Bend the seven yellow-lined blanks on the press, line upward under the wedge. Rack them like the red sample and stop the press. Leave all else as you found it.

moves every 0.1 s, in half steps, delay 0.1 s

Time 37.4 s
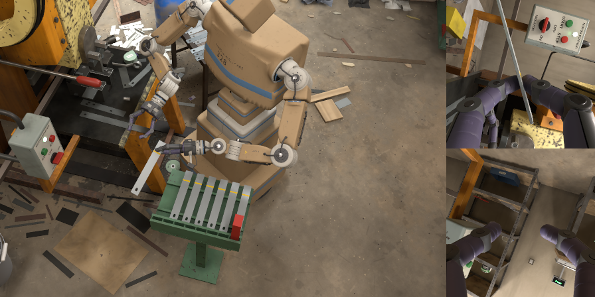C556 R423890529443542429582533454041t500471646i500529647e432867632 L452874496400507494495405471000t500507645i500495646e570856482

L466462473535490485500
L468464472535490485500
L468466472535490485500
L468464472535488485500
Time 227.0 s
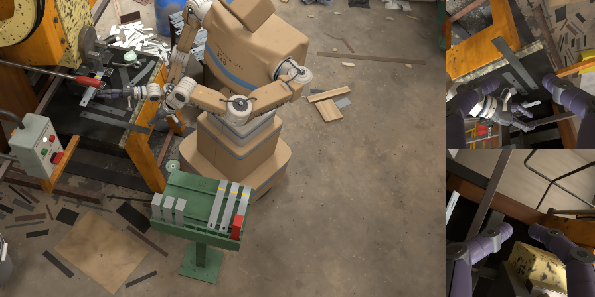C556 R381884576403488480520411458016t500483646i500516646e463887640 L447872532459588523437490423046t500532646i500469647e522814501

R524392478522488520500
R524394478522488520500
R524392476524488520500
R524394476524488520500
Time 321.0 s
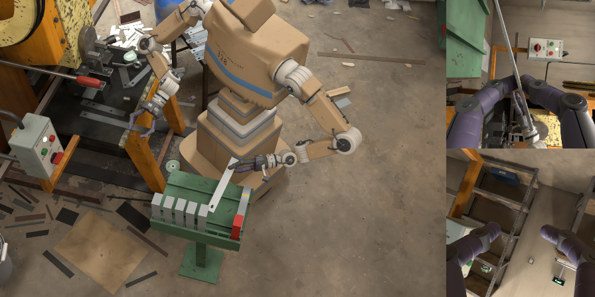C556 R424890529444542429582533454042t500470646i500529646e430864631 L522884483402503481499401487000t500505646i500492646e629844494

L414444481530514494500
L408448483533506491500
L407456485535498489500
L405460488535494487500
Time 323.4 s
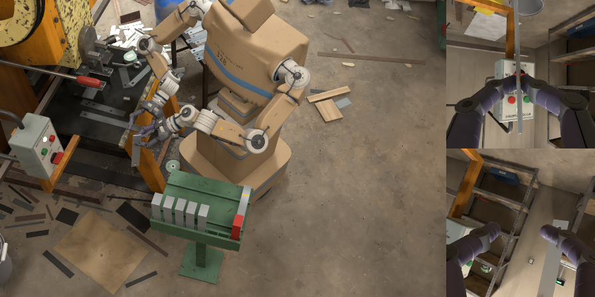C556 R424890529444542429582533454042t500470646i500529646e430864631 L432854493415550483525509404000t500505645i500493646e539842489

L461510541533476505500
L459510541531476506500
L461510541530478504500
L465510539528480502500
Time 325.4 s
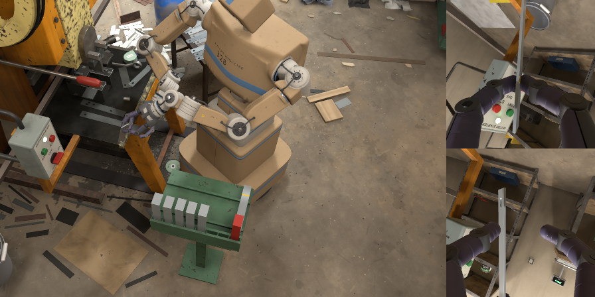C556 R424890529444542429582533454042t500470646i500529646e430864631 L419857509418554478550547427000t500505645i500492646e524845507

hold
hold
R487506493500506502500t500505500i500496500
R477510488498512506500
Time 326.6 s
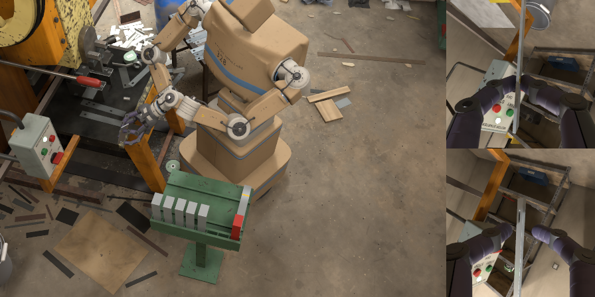C556 R411893522427533440569538438019t500484646i500519646e436866618 L419857509418554478550546427000t500505645i500492646e524844507

R492504499t500505500i500496500
Rt500505500i500496500
Rt500505500i500496500
Rt500505500i500496500 Lt500473483i500541468
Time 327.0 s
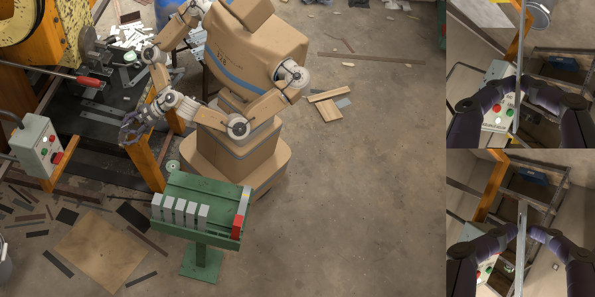C556 R410894522427533440569538438009t500490646i500515646e436866618 L419857509418553478550547427000t500505645i500492646e524844507

Rt500505500i500496500
Ri500496500
Rt500501500i500496500
Rt500510495i500485493
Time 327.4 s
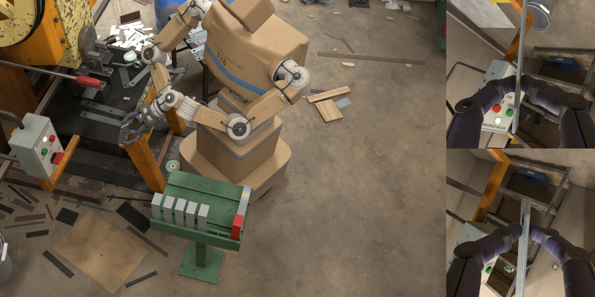C556 R410894522427533440569538438001t500494646i500512647e436866618 L419858509418554478550546427000t500505645i500493646e524844507

Rt500521487i500471482
Rt500529480i500461472
Rt500527481i500462473
hold
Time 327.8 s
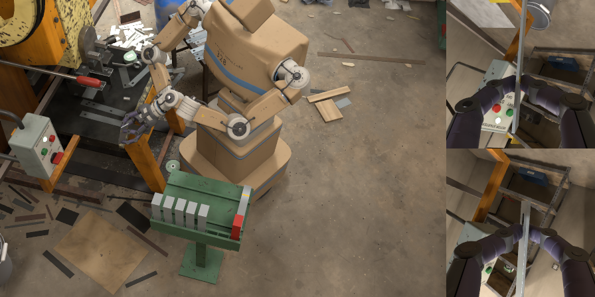C556 R410894522427533440569538438000t500497645i500509645e436866618 L419857508418554478550546427000t500505645i500493646e524844507

Rt500526483
hold
hold
hold
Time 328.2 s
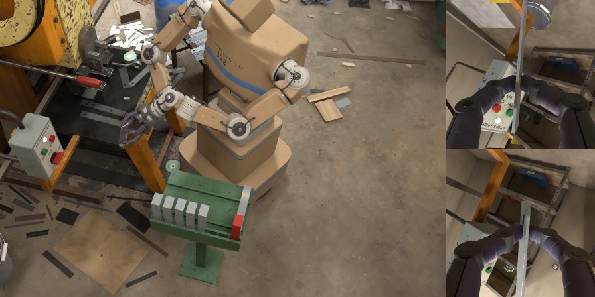C556 R410894522427533440569538438000t500497645i500509645e436866618 L419857509418554478550546427000t500505645i500493646e524844507

hold
Lt500481489i500531479
L498502500t500494498i500510496
L500500502t500501500i500499500
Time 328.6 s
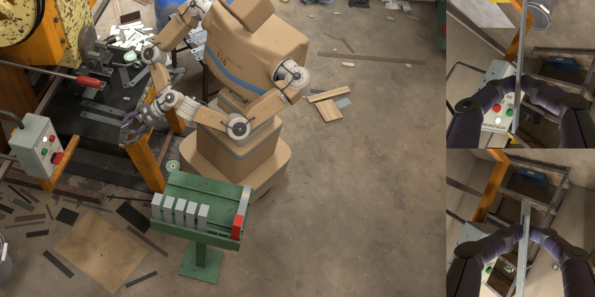C556 R410894522427533440569538438000t500497645i500509645e436866618 L419857509418554478550547427000t500505645i500492646e524844507

L504498504t500503500i500497500
R494510502498500500500 L513494507498504500500t500506499i500496499
R491518509496502498500 L521492510496508498500t500519499i500482499
R487526517492504497500 L527496512494514494500t500525499i500479500
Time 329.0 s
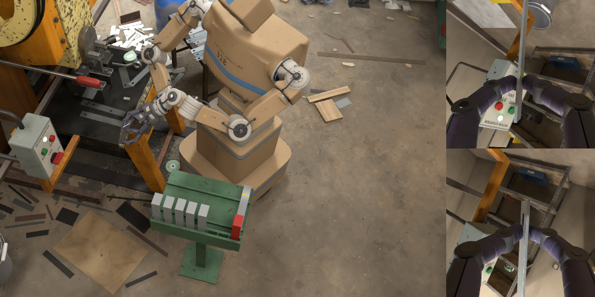C556 R409895522427532440569538438000t500497645i500509645e436866618 L422856510418553479548546426006t500511646i500488646e525846506

R484528523487508493500 L529498516491518493500t500518500
R480528530481512489500 L525504516489524491500i500492500
R477526536473514488500 L522510518487530489500t500501501i500497500
R477518538469516486500 L518516519485534487500
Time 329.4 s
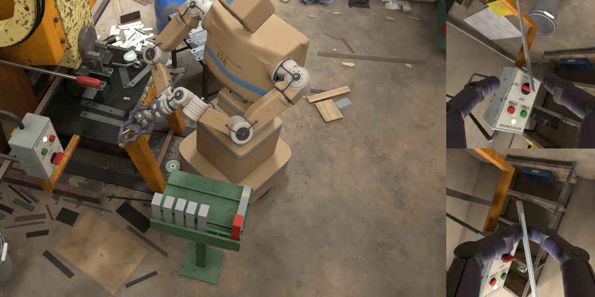C556 R406900527425530441566527430000t500497645i500509645e438869622 L429855513418556488539538416046t500532646i500470646e527848506

R479510538469518486500e514512503 L514520519483536487500
R481506536469518484500 L511520517483534487500
R481506538467520485500 L514520519485534487500e510482475
R479506538467520485500 L514520519485534487500e511470465
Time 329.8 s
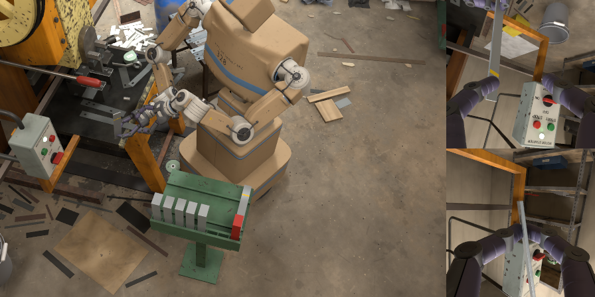C556 R403901536421525444558503419000t500497645i500509645e439872626 L433859517421562500519524405046t500532646i500469646e527847504

R479504536467518487500 L513520517483536487500e513462459
R481506536467518487500e529524506 L511520517483536487500e513460461
R481506536467520487500e539530507 L512518519485534487500e513460467
R479506538467520489500e547532508 L514518519485534487500e512458471
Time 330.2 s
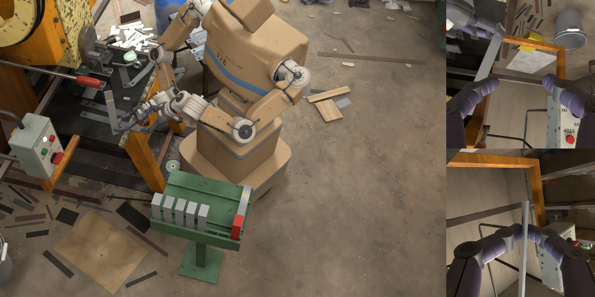C556 R399901544416520450545476414000t500497645i500509645e442876630 L436863522429569511496511401046t500532646i500469646e528839499

R479506538467520491500e547530508 L514520519485534487500e510458475
R479506536467520491500e548528504 L511520517485536487500e508456479
R479506536467520491500e550526502 L511518517485536487500e507456483
R479506536467520493500e552524498 L514518519483534487500e505456488
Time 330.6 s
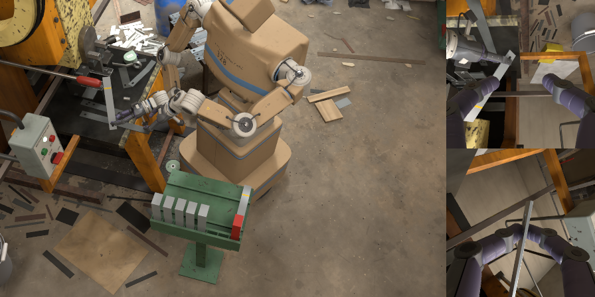C556 R395902552410516458530453417000t500496645i500509645e451881633 L440866526439577519471502404046t500532646i500469646e527829496

R479506538467520493500e552522496 L514518521483534487500e501456492
R479506536467520493500e551518490 L512518519485534487500e500460496
R477506536467522495500e547514484 L509518517485532487500e500464500
R477506536468522497500e543510481 L507516513487526491500
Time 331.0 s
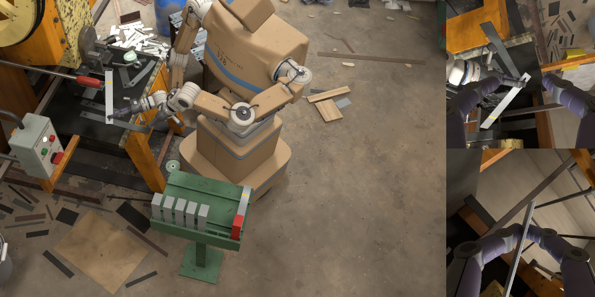C556 R391902559406512467517434427000t500496645i500509645e460886635 L444870530450583523451494413046t500532646i500469646e525819497

R477504536467522495500e536508479 L505512512491522493500
R479506536467522495500e532504477 L503508508494514494500
R479506534468522497500e534502473 L500506504496508496500
R479506534470522496500e528500472 L496504502498504498500e511492485
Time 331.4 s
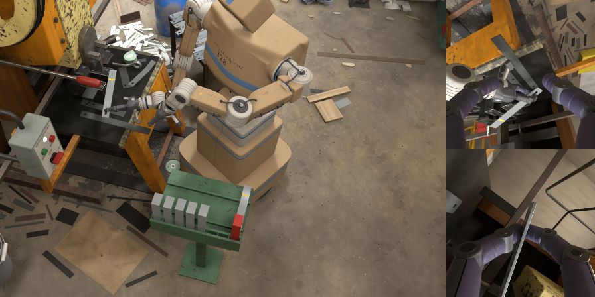C556 R386903568402509482503416446000t500496645i500509645e467888632 L447872532458588524437491423046t500532646i500469646e523815501

R479504534470520496500e518498474
R480504530474518496500e512498477
R484504523480514498500
R487504515486510497500
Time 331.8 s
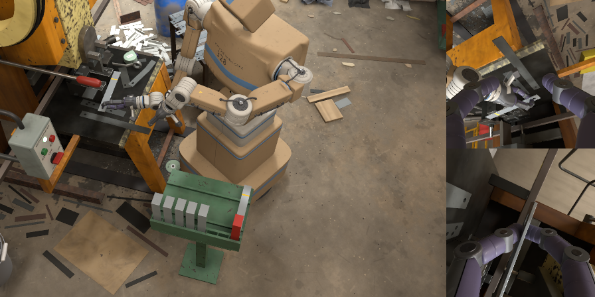C556 R383903575401508493494407465000t500496645i500509645e470887628 L447872532459588524436491424046t500532646i500469646e522813501

R491504509492506499500
hold
R498502502500502500500
R498502500
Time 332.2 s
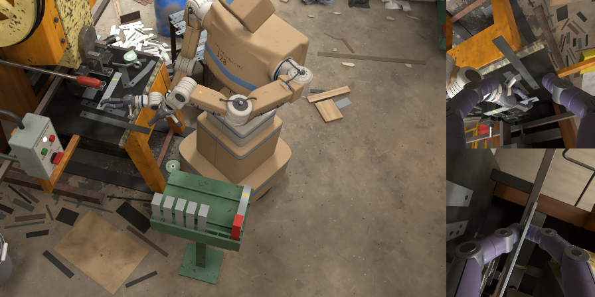C556 R381903577400508497493405470000t500496645i500509645e470887627 L447872532459588524436491424046t500532646i500469646e522813501

hold
hold
hold
L494504500
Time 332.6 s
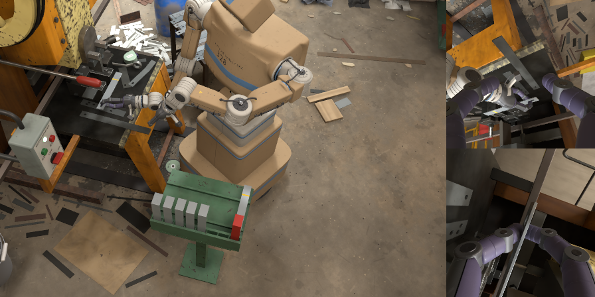C556 R381903577400508497493405470000t500496645i500509645e470887626 L447872532459588524436491424046t500532646i500469646e522813501

R500504500
hold
hold
hold
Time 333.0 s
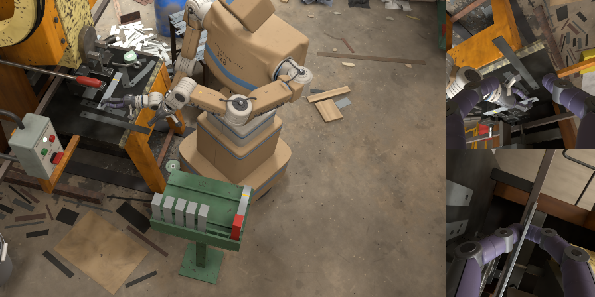C556 R382903577400508497493405470000t500496645i500509645e471887626 L446872532459588524436491424046t500532646i500469646e522813501

hold
hold
hold
R486506503
